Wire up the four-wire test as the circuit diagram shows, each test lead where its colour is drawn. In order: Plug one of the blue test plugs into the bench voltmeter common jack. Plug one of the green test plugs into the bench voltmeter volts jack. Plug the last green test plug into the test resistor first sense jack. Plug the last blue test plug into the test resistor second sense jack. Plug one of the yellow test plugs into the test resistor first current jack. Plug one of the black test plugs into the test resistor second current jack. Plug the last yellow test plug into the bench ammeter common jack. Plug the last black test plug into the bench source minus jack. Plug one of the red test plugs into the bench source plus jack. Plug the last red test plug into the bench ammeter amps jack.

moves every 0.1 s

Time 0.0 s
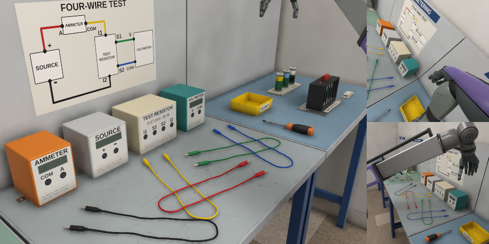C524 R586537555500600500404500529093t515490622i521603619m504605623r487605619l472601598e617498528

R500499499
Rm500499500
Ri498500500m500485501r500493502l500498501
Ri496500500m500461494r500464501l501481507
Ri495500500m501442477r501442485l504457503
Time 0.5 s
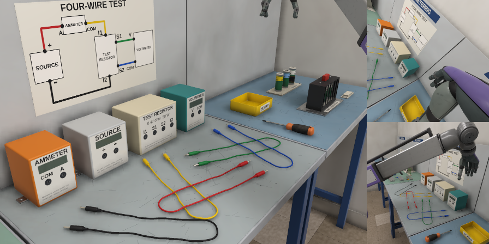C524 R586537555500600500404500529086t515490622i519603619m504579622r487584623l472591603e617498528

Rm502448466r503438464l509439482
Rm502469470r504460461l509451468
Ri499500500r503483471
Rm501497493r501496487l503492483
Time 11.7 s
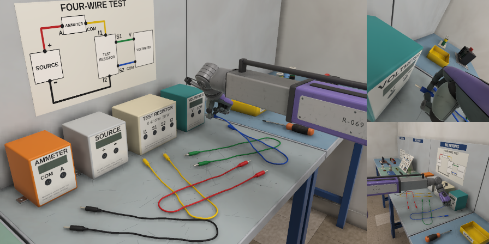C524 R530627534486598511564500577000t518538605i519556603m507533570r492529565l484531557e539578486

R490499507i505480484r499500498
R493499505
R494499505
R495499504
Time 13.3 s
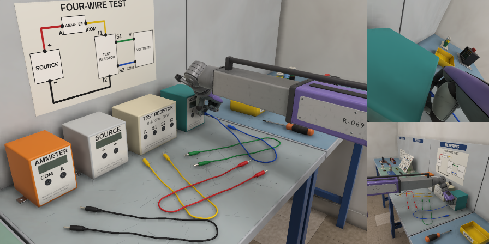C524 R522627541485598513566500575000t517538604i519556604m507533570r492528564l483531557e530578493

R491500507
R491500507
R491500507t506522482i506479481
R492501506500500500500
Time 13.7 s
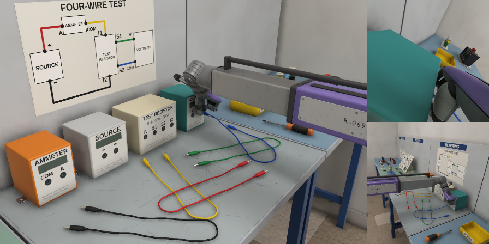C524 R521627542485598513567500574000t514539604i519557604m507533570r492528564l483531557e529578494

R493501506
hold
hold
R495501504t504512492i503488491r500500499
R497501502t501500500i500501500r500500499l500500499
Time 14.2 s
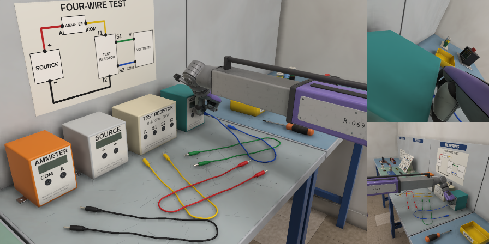C524 R521627542485598513567500574000t513538604i519557604m507533570r492528564l483531557e529579494

R498501501t500499500r500500499l500500499
R500501500r499500500l500500501
Rt500499500i500500501r500500501l500500501
R500501500500500500500t501498500i500501501
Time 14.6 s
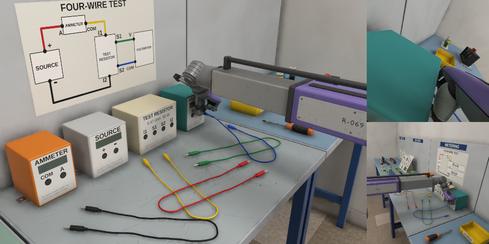C524 R521627542485598513567500574000t513537605i519558604m507533570r492528565l482531556e529578494

Rt500494501i499505501m500500501
Rt502491500i499509501m500500503r500500504l501500505
Rt503489499i498513501m500502511r500502509l501499507
Rt503494499i499507501m500501507l500500507
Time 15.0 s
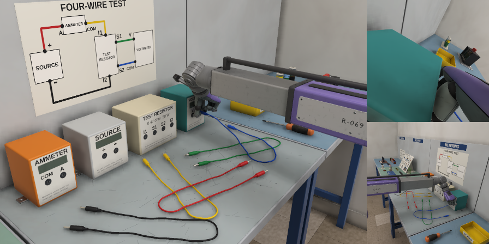C524 R520627542485598513567500574009t515527604i517569605m507533576r492529571l483530562e529579494

Rt502498499i499502500m500502511r500502506
R504497497t501499500i500501500m500502508r499501505l500502507
R509494493t500496501i499504500m500501503l500502507
R512487491i500504500m500501503
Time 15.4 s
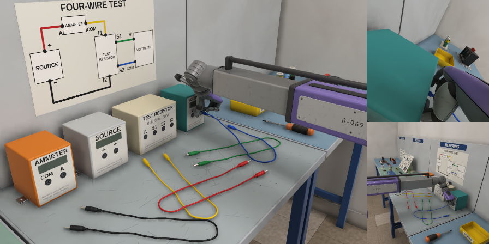C524 R522626540485598513567500574015t517523604i517573606m507535584r491531578l482532569e531578493

R512478490m499501502r500501501
R512476490t500499500
R512480490m500501502
R509488493
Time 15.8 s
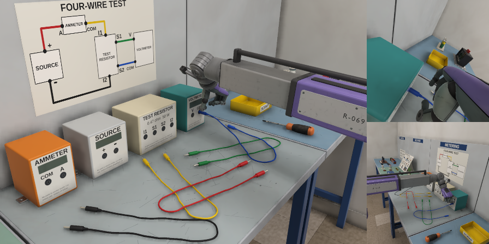C524 R526619537485598513567500574018t517522605i517574606m506536586r491532579l482532570e535571489

R505494496
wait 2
R500499500
hold
B503506500
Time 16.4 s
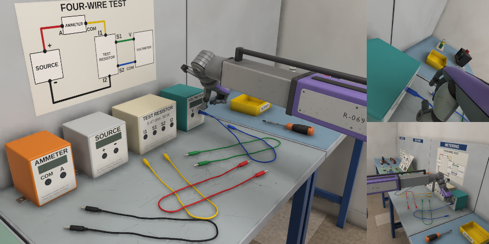C524 R527617536485598513567500574018t517522605i517574606m507536587r491532579l482532570e536570488

B507517500
B512529500
B517538500
B521546500
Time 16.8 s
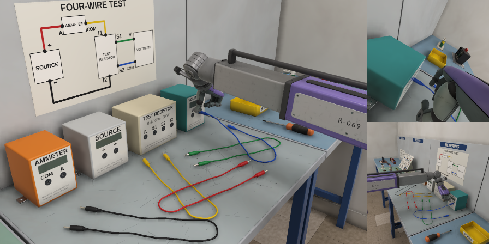C524 R521617529485598513567500574018t517522605i517574606m507536587r491532579l482532570e528570478

B524553499
B525557499
B525558500
B524556500
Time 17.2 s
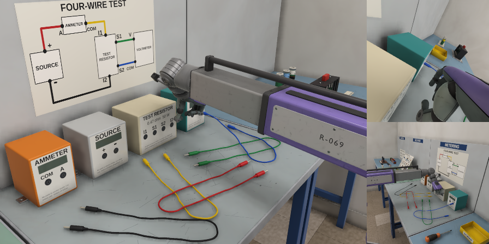C524 R502617507485598513567500574018t517522605i517574606m507536587r491532579l482532570e511570459

B523552500
B520545500
B517538500
B512527500
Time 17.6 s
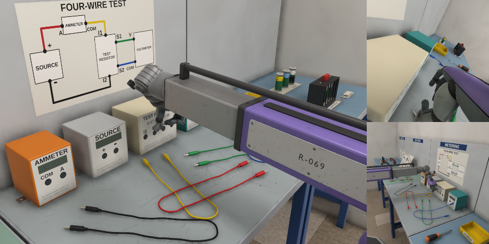C524 R487617490485598513567500574018t517522605i517574606m507536587r491532579l482532570e496570442

B507515500
hold
hold
hold
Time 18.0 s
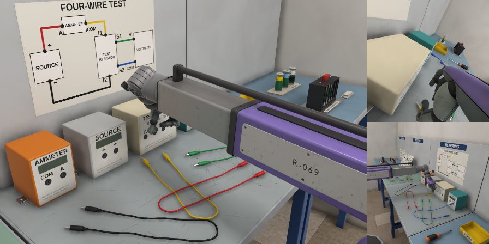C524 R485617487485598513567500574018t517522605i517574606m507536587r491532579l482532570e494570439

hold
R509501496
R518504493500497500500
R527506491500488500500
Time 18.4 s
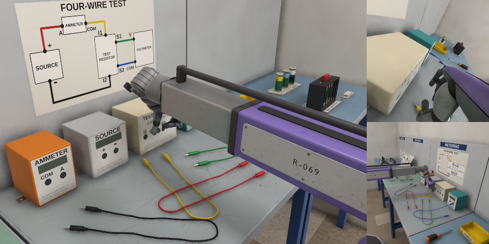C524 R487618486485598513567500574018t517522605i517574606m507536587r491532579l482532570e497571437

R530506490499478500500
R533506490499471500500
R532507490499468500500
R532507490499467500500
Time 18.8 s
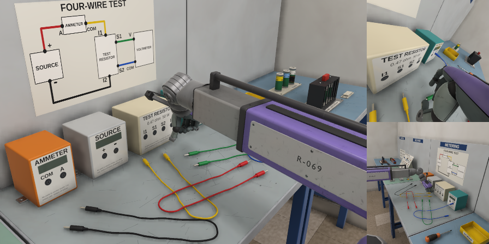C524 R500621481482598506536501593018t517522605i517574606m507536587r491532579l482532570e517573431

R531507490499467499500
R531506490500467499500
R531506490500467499500
R531505490499468499500
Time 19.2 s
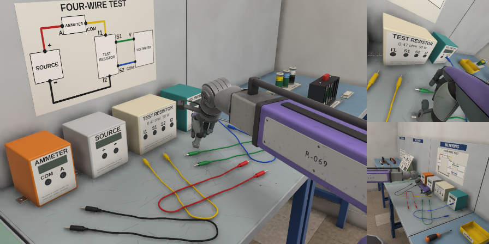C524 R512624477483598496491502600018t517522605i517574606m507536587r491532579l482532570e539575429

R528505491499471499500
R524507492500479499500
R518509494500489500500
R511507496500496500500
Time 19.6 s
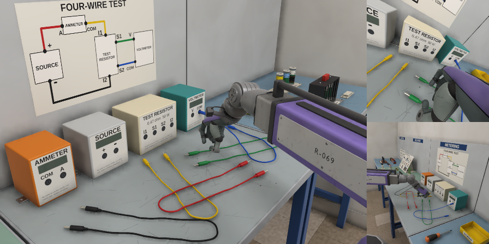C524 R522627473485599491462503593018t517522605i517574606m507536587r491532579l482532570e552578430

hold
hold
hold
hold
R497505498t501502500i500498500
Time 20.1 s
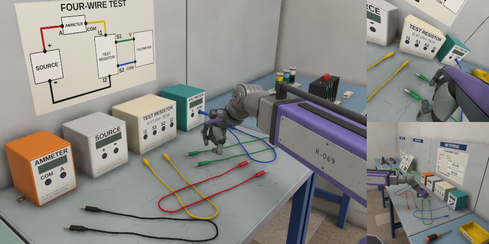C524 R523628473485599491462503592018t517522605i517574606m507536587r491532579l482532570e553578430

R493511497t501505499i500495499
R490519496499499500500
R490523496i500495500
R493522496t500502500i501496500
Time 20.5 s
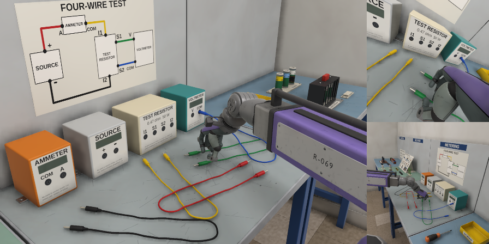C524 R519635472486598490461504592011t518526604i517569605m507536587r491532579l482532570e551584430

R497516498t500502500i501496500
R499512499t500502500i501495499
R500509500t500503500i500495499
Rt500503500i500495499
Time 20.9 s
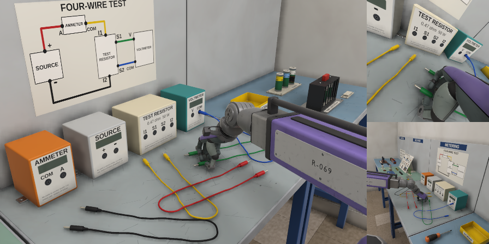C524 R518640471485598490461504592006t518529604i518564605m507536587r491532579l482532570e550588429

R500502500t500503500i500496499
Rt500503500i501496500
Rt500503500i501496500
Rt500504500i501496499
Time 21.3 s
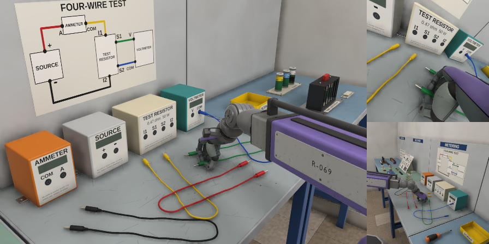C524 R518641471485598490461504592000t517533604i519559604m507536587r491532579l482532570e550589429

Rt500504500i500495499
Rt500503498i500496498m500500499r500499499
Rt501512493i502488492m500499497r500499496l501500498
Rt503521486i505482485m500498496l501499496
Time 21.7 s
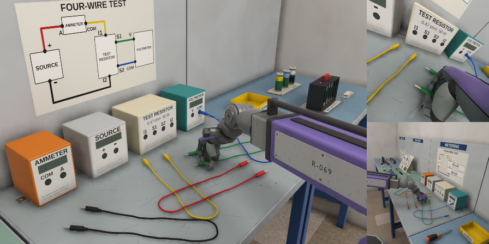C524 R518641471485598490461504592000t517534604i519557604m507536586r491532579l482532570e550589429

Rt503522484i505480482m500498496r500499496
R501499499t503523484i504480483m500498496r500499496l501499496
R501496499t504524482m500498496r500499496l501499496
R501491499m500499496r500499496
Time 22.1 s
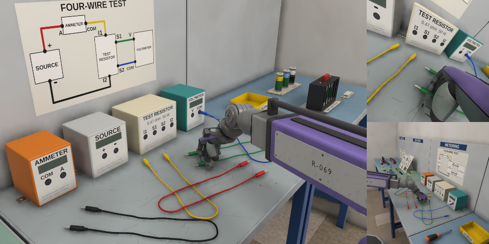C524 R518641471485598490461504592000t517537604i520555602m507533581r491530574l483531564e550588429

R501484500500501500500i505480483m500499496r500499496l501500496
R501477502500503500500m500499496r500499496l501500496
R503468508501510500500t503523481m500499496r500499496
R504461516501518500500m500499496r500499496l500500497
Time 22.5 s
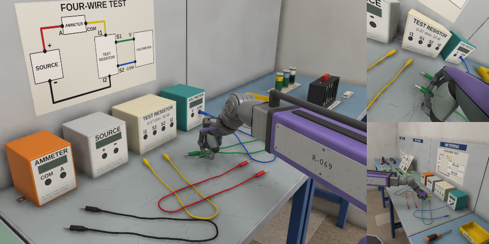C524 R519632473485598491466503594000t518537605i519555603m507532576r492529569l484530559e550582429

R506462527501524500500i505479482m500499496r500500496
R507468536501527500500r500500496
R508478543501528500500m500500497r500500496l500501499
R508487546501528500500
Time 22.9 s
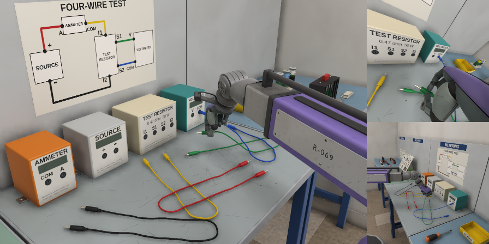C524 R522620484483598497496503600000t518537605i520555603m507531572r492529566l483530557e545571436

R508494548501529499500
R509499549501529499500t503523480m500501498r500500498
R509505548502528499500
R509509548502528499500
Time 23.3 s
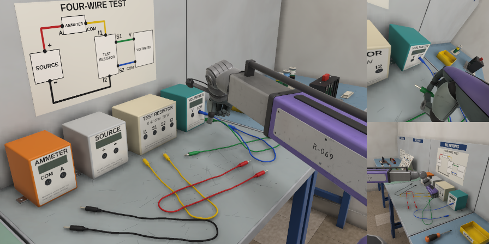C524 R526618503483599504534502594000t518537605i520556603m507532570r492528564l483531556e537571453

R506515545501525499500
R503518541501521499500
R497518530501513499500
R493514519
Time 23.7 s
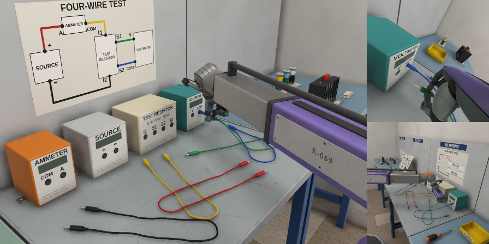C524 R528625521487599510563500578000t518538605i520556603m507532569r492528564l483531556e530576469

R494508508
hold
R500500499
hold
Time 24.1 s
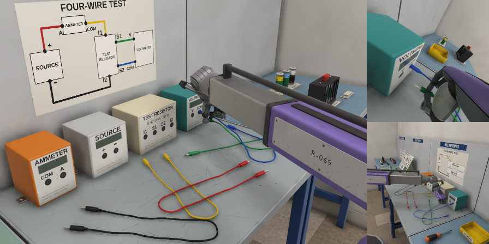C524 R526627524487599511563500577000t518538605i520556603m507532569r492528564l483531556e528578471

hold
R497499502500501500500
R494499505500503501500
R490499508500504501500
R488498509500504501500
